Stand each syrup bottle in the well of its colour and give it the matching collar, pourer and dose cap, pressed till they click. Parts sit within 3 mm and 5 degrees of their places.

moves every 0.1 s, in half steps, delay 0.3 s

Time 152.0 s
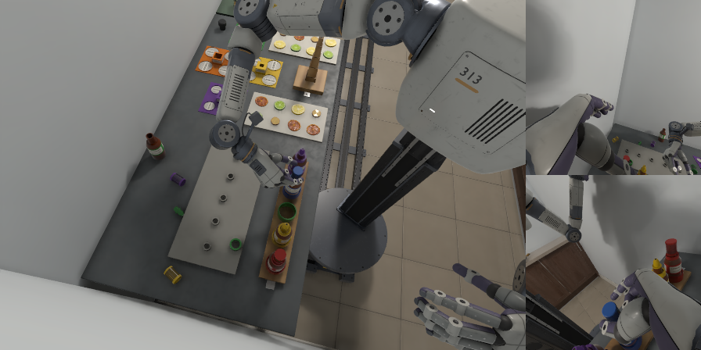C563 R530678344580554526529502404023t515520624i515572626m507544568r490541560l478540554e500624427 L572614265442552563581541541096t515511623i521396625m504396625r487395622l472397603e662666270

R489504528497500508500m500500502r500500502l501500502
R493514519498500504500
R497522508
R498524501l500500502
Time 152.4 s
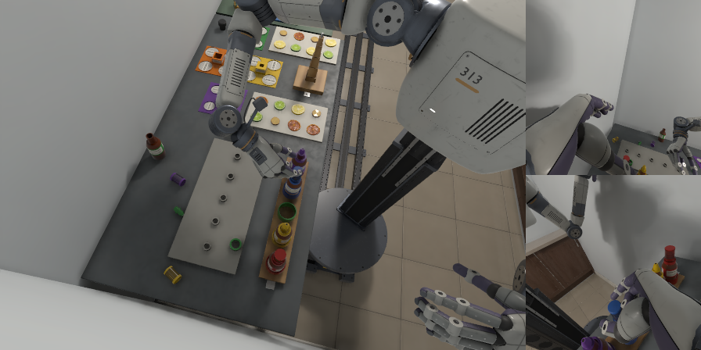C563 R528674349575561525530502405022t515521624i515573626m506543573r491540565l478540556e499616432 L572614265442552563581541541096t515511623i521396625m504396625r487395622l472397603e662666270

R500526500501500502500
R500530503
R500528506
Ri496504501
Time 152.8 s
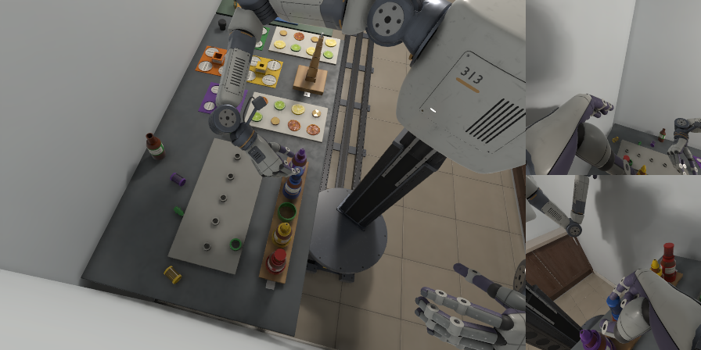C563 R527677350575562524530500404022t515521624i517571625m506544574r490540566l479539559e500615433 L573614265442552563581541541096t515511623i521396625m504396625r487395622l472397603e662666270

hold
Ri495504501
Ri494505501
R499510508i493505501
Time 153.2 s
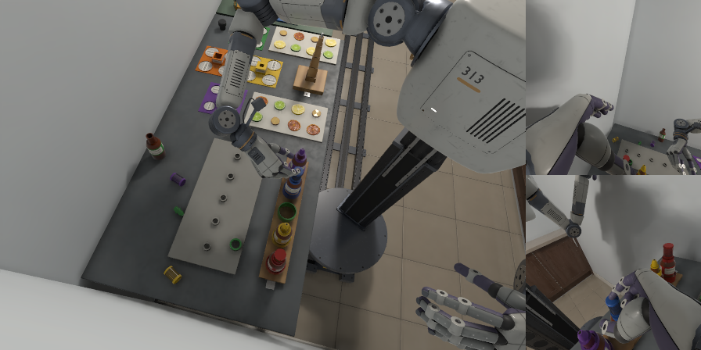C563 R527678350575562522529499404021t515521625i519570625m506544574r490540566l479539559e500617432 L573614265442552563581542541096t515511623i521396625m504396625r487395622l472397603e663666270

R497486508
R485468507512502505500t500504500i496500500
R467458507517504504500t500502500
R448458513528510508500i501497499
R432464516542518512500
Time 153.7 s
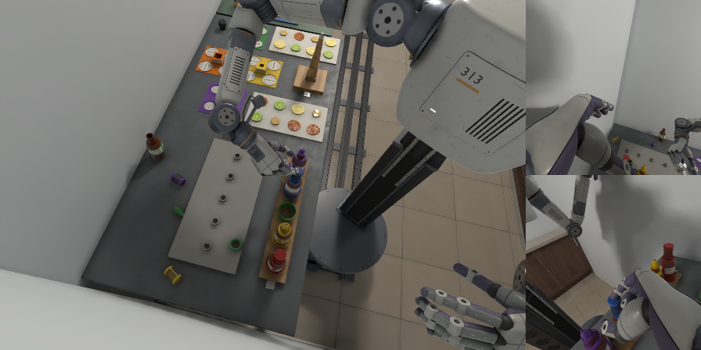C563 R527676351575562524529501404023t515521625i514574626m506544574r490540566l479539559e500615433 L572615265442552563581541541096t515511623i521396625m504396625r487395622l472397603e662666270

R423470518553526515500
R423474518556530516500
R423478518555534518500
R428484517554538520500
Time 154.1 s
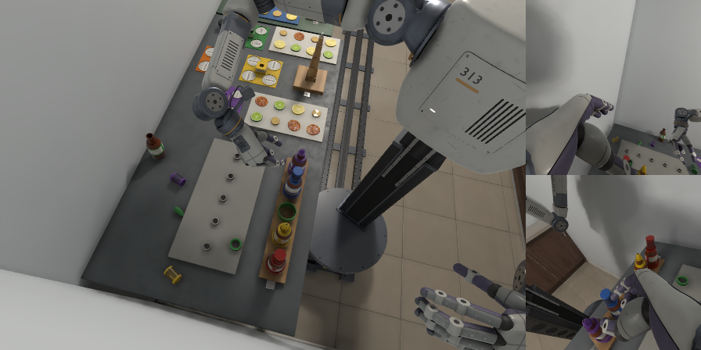C563 R515668353573561531519524405019t515523625i515571625m506544574r490540566l479539559e499608434 L572614265442552563581541541096t515511623i521396625m504396625r487395622l472397603e662666270

R429488519549542521500
R428490520548544522500
R426492521545546525500
R425496520542546525500
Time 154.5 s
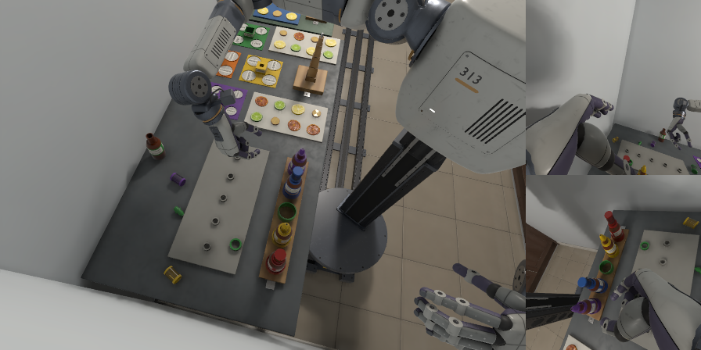C563 R500664357574558535491559420019t515523625i515571625m506544574r490540566l479539559e498605434 L572614265442552563581541541096t515511623i521396625m504396625r487395622l472397603e662666270

R425498520541548526500
R426502521536550527500
R426504521535552528500
R427504523532554531500
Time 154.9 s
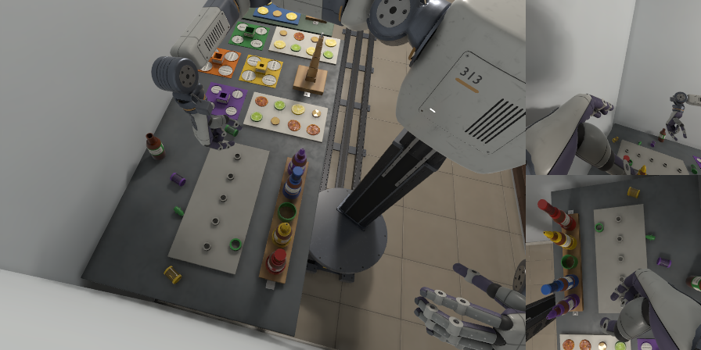C563 R484662361574561528457575450019t515523625i515571625m506544574r490540566l479539559e497604433 L572614265442552563581541541096t515511623i521396625m504396625r487395622l472397603e662666270

R429504521529554531500
R429508521527554532500
R429510521526554533500
R430512520523554536500
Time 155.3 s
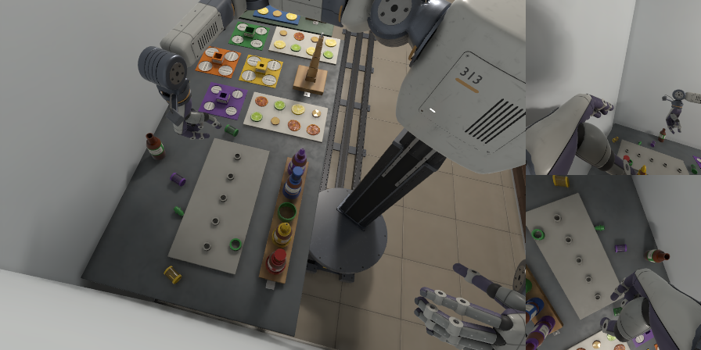C563 R469663365569571517430571489019t515523625i515571625m506544574r490540566l479539559e496604431 L572614265442552563581541541096t515511623i521396625m504396625r487395622l472397603e662666270

R430516520521554537500e493504485
R433520520520554538500
R435520519515552539500
R436526521514552541500
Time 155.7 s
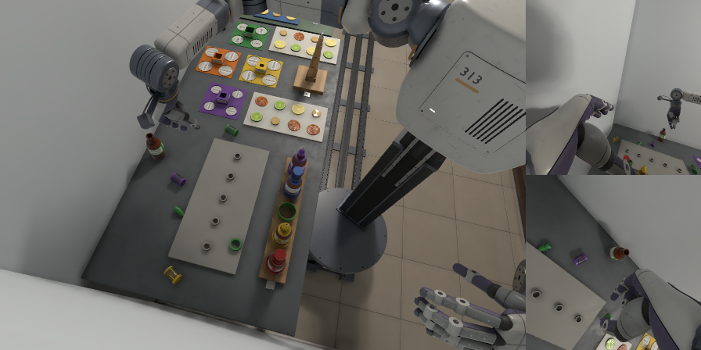C563 R454665369554584505419551529019t515523625i515571625m506544574r490540566l479539559e495606428 L572614265442552563581541541096t515511623i521396625m504396625r487395622l472397603e662666270

R436530518512552542500
R435536519512552545500
R433538518511546541500
R431542517507536533500
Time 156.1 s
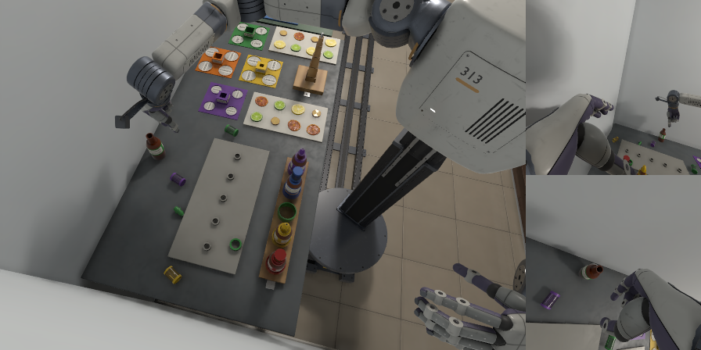C563 R439670372530596499426524563019t515523625i515571625m506544574r490540566l479539559e493608425 L572614265442552563581541541096t515511623i521396625m504396625r487395622l472397603e663666270

R441540514504522523500
R461540510502512511500
R481530506501504504500
R494516502
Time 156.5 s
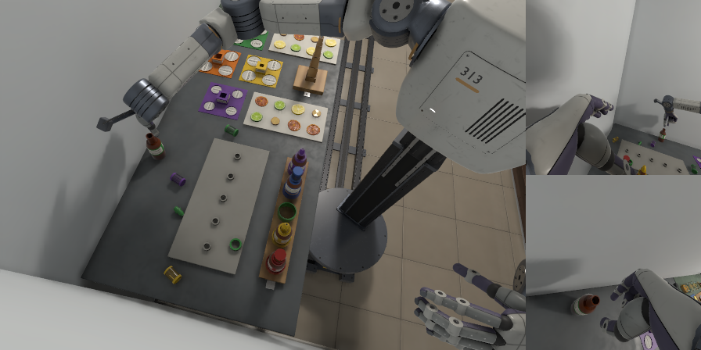C563 R424678376504600499444503583019t515523625i515571625m506544574r490540566l479539559e492615418 L572614265442552563581541541096t515511623i521396625m504396625r487395622l472397603e663666270

hold
hold
hold
R500520500
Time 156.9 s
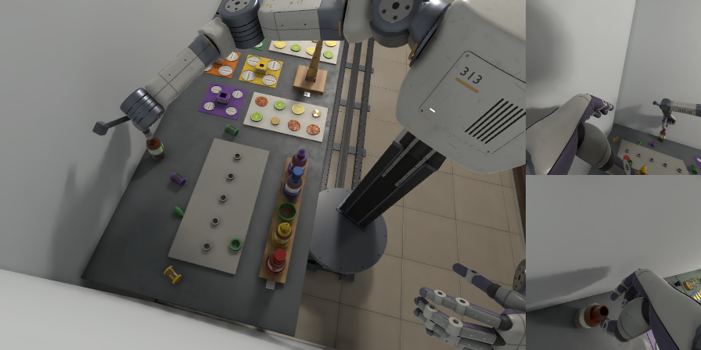C563 R420683377501600500447500585019t515523625i515571625m506544574r490540566l479539559e491618414 L572614265442552563581541541096t515511623i521396625m504396625r487395622l472397603e663666270

R500540500t500505500i500496500
R501546502
R500534503t500505500i500496500
R500518500t500505500i500496500
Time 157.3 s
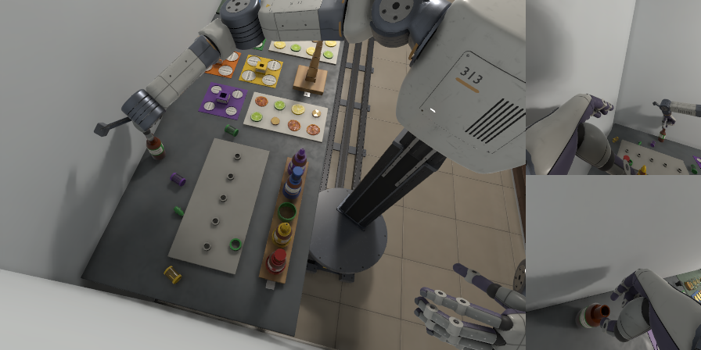C563 R421686377500600500446500584019t515523625i515571625m506544574r490540566l479539559e491619413 L572614265442552563581541541096t515511623i521396625m504396625r487395622l472397603e663666270

Rt499500500i500496500
Ri500496500
Rt500498500i501496500
Ri500496500
